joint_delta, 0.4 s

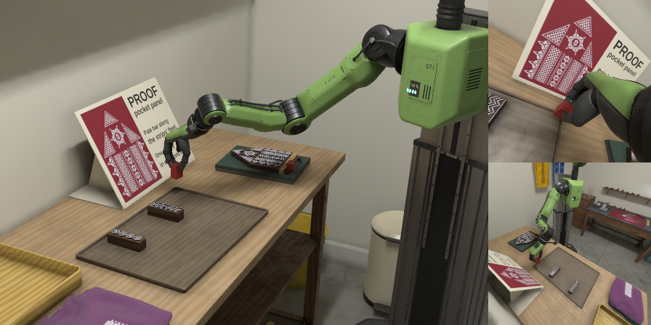R joints 21 39 86 -94 65, 508 -520 103, -1 -5 -100, 25 -97 4, 16, tips 15 31 124, 23 62 125, 6 62 125, -10 42 57. Torso joints 703. Base. Camera 1496 959 854, -59 -71 -39, -78 63 3

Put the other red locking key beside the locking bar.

R568430486558364485t502523492i498489496m499488495r500500500 B500500500
